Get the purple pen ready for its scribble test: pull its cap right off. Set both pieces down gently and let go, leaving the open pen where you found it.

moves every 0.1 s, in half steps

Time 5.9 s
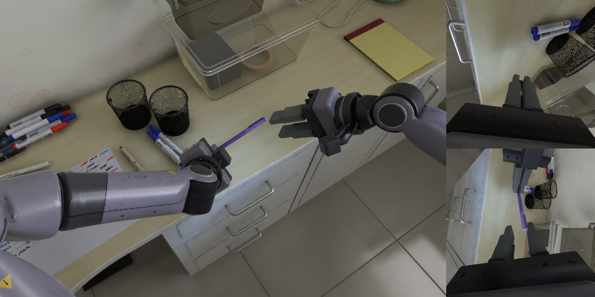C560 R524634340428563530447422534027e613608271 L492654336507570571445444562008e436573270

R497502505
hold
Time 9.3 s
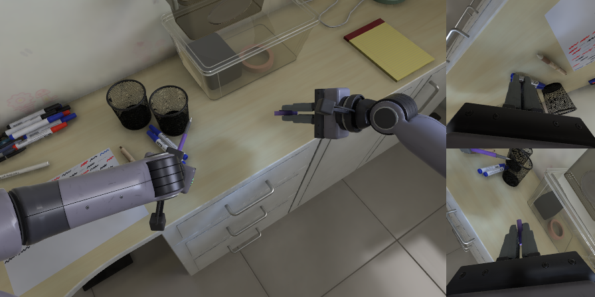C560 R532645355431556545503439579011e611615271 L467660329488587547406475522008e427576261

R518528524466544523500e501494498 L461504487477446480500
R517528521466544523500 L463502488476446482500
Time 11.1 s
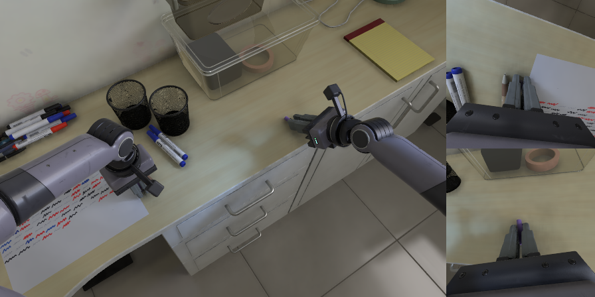C560 R540669366447562559574499567011e602622271 L450672322500600500421500439008e422586263

R500508500
R500510500
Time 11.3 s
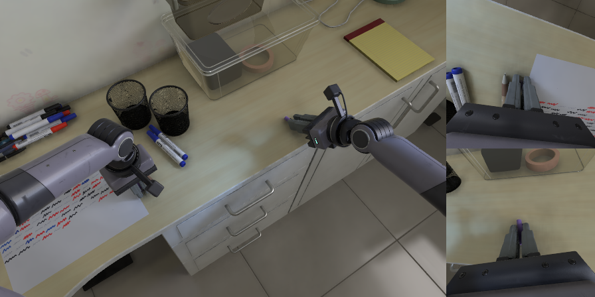C560 R540669366447561559574500567011e602622271 L450672322500600500421500439008e422586263

hold
hold
R499506502493500493500
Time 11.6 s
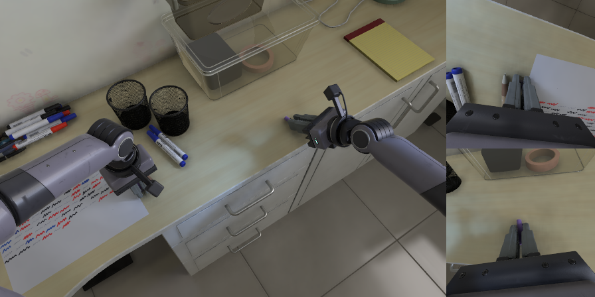C560 R540669366447562558574500567011e602623271 L450672322500600500421500439008e422586263

R499504502486500488513 L500502500500500500510
R499504502488500490500 L500502500500500500509
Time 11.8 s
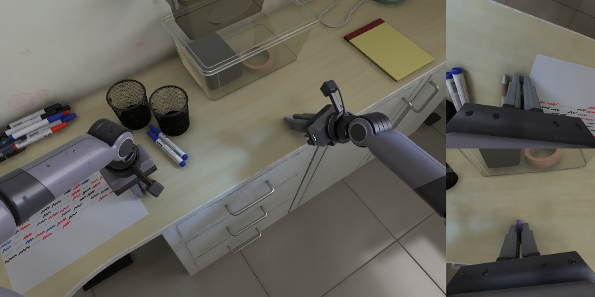C560 R540669366450567555574500567011e598622271 L450672322500600500421500439008e422586263

hold
R500504500
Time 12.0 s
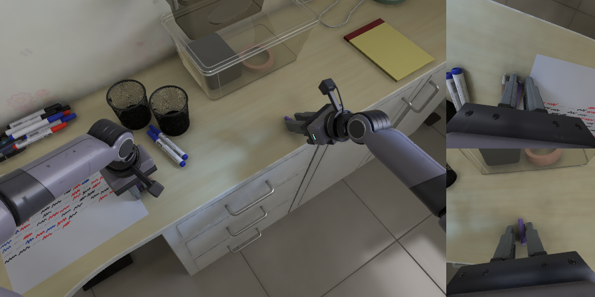C560 R540670366451568554574500567023e595622271 L450672322500600500421500439017e422586263

hold
hold
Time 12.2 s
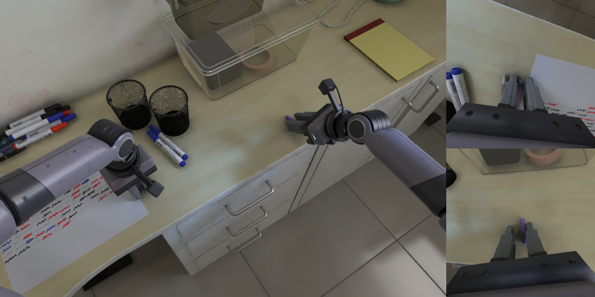C560 R540670366451568554574500567024e595622271 L450672322500600500421500439017e422586263

R500498500 L501496503
R500482500 L501480503
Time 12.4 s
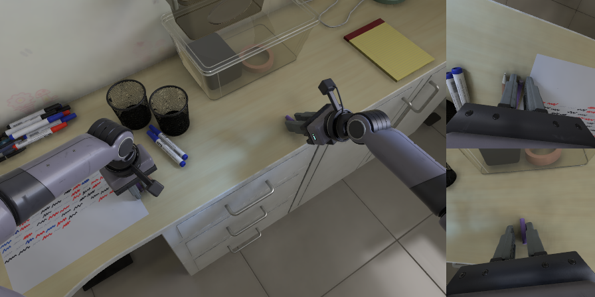C560 R540670366451568554574500567024e595622271 L450672322500600500421500439017e422586263

R502460501500500500526 L500458500500500500533
R508440495 L504440493
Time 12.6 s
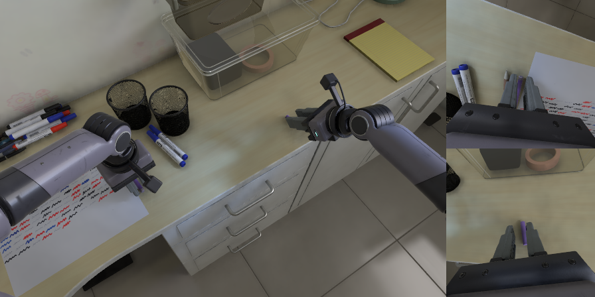C560 R540664366451568554574500567024e597619271 L450666322500600500421500439017e422585261

R514434485e554440504 L510430488e499474476
R524430475 L518424480e500470471
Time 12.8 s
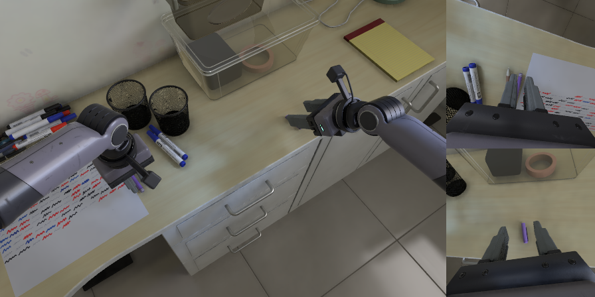C560 R542659365451568554574500567049e602613272 L451660321500600500421500439017e422583259

R528430468 L522424474e499472468
R526442471 L522436474e500476474
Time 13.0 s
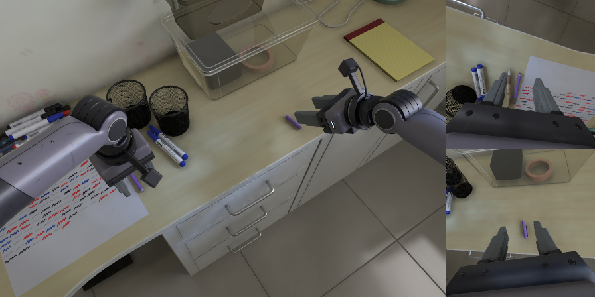C560 R545649361451568554574499567050e610606271 L454650317500600500421500439050e421580255

R519458479 L516454479
R509478489 L508476488
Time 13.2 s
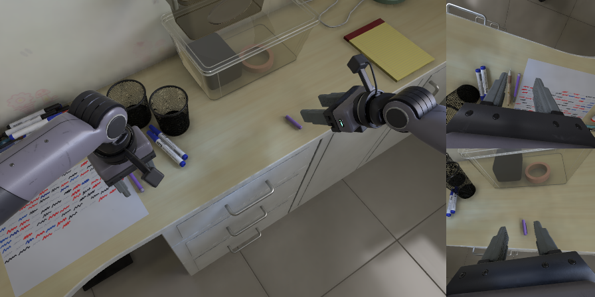C560 R547646359451568554574499567050e614601270 L455646315500600500421500439050e422578253

L502492497
hold
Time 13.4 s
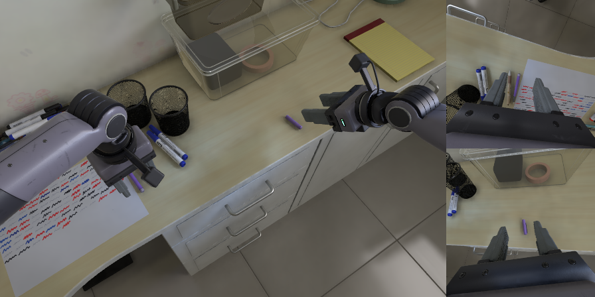C560 R547645359451568554574500567050e615601270 L455646315500600500421500438050e422578253

hold
hold
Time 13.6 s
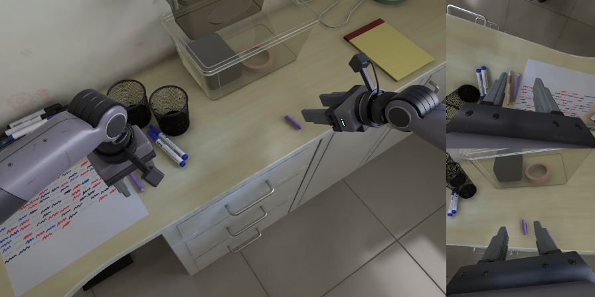C560 R547645359451568554574500567050e615601270 L455646315500600500421500438050e422578253

hold
hold
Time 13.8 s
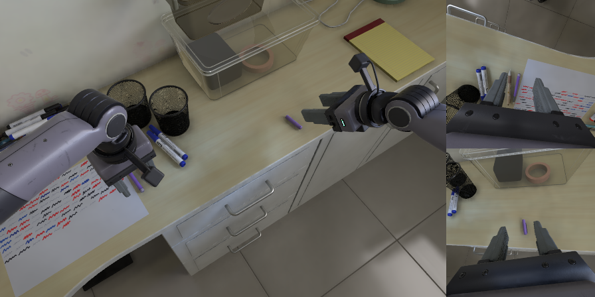C560 R547645359451568554574500567050e615601270 L455646315500600500421500439050e422578253

hold
hold
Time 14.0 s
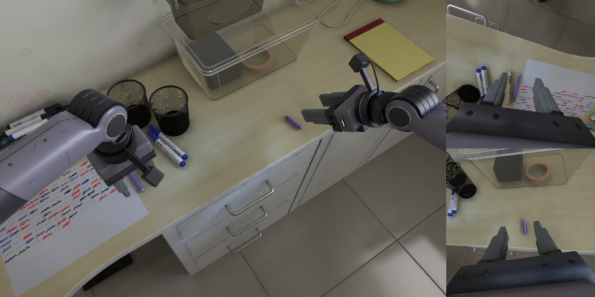C560 R547645359451568554574500567050e615601270 L455646315500600500421500439050e422578253

hold
hold
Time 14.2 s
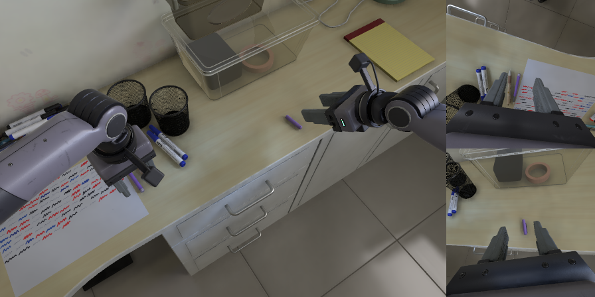C560 R547645359451568554574500567050e615601270 L455646315500600500421500439050e422578253

done
